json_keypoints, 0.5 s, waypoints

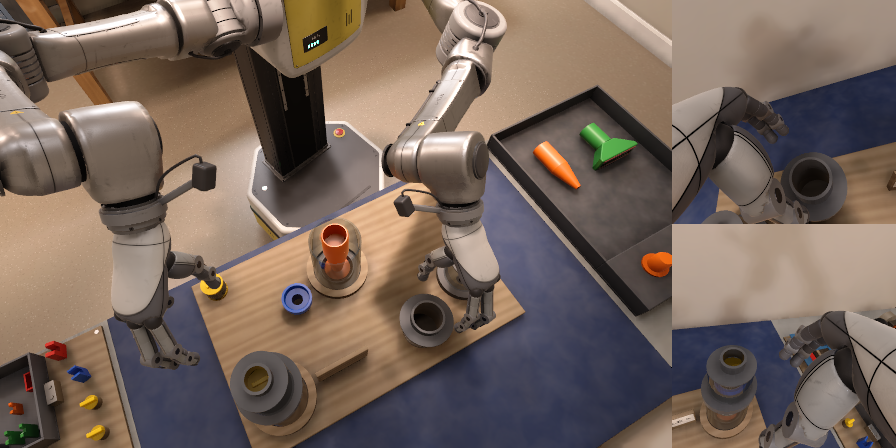R 553 -591 1105, 24 16 -96, 54 -84 0, 81, tips 11 3 134, 25 100 135, 7 100 135, -11 43 72. L 731 -297 962, -3 -31 -95, -100 9 0, 81, tips 11 -2 134, 26 -100 135, 7 -100 135, -11 -44 71. Camera 787 -549 1626, -36 29 -88, 67 74 -3
{"right": {"points": [523.9, -609.8, 1219.6, 525.8, -548.7, 1104.7, 580.4, -633.6, 1104.8], "thumb": [10.7, 2.6, 134.0], "index": [25.4, 99.6, 135.4], "middle": [7.1, 99.8, 135.4], "ring": [-10.7, 43.2, 71.6]}, "left": {"points": [734.1, -260.1, 1075.8, 680.6, -292.5, 961.5, 781.4, -301.5, 961.7], "thumb": [10.7, -2.3, 133.8], "index": [25.7, -99.8, 135.4], "middle": [6.7, -99.6, 135.3], "ring": [-10.9, -43.6, 71.5]}}

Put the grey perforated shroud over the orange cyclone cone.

{"right": {"points": [523.9, -609.6, 1219.7, 525.9, -548.6, 1104.8, 580.3, -633.3, 1104.9], "thumb": [11.2, 3.3, 134.3], "index": [25.4, 99.8, 135.3], "ring": [-10.7, 43.2, 71.7]}, "left": {"points": [733.8, -272.1, 1041.0, 684.2, -305.5, 927.3, 775.5, -313.6, 926.8], "thumb": [11.7, -7.5, 133.8], "index": [25.7, -94.6, 135.4], "middle": [6.7, -94.5, 135.3], "ring": [-10.2, -43.5, 71.1]}}
